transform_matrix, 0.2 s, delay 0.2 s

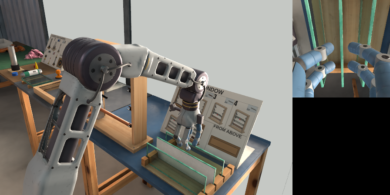R 731 -344 147, -1 0 -100, 83 -55 -1, 22, tips 19 -19 147, 18 19 146, -18 19 147, -18 -19 146. Camera -37 -341 676, 89 18 -41, 20 -98 0
matrix: 0.551 0.834 -0.008 0.731 0.834 -0.551 -0.001 -0.344 -0.006 -0.006 -1.000 0.147; gripper: 0.022; thumb: 0.019 -0.019 0.147; index: 0.018 0.019 0.146; middle: -0.018 0.019 0.147; ring: -0.018 -0.019 0.146

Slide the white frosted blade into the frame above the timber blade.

matrix: 0.551 0.834 -0.006 0.732 0.834 -0.551 -0.005 -0.344 -0.008 -0.003 -1.000 0.130; gripper: 0.023; index: 0.018 0.019 0.147; ring: -0.018 -0.020 0.146
